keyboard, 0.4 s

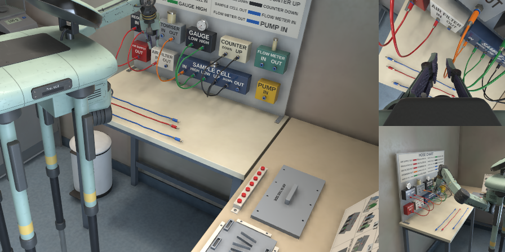R -110 711 1784, 13 94 32, 99 -14 0, 20. Base. Camera 984, 4 54 84, 100 -8 0

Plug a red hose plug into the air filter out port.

> a72 f48 s19 k1 q16 j1
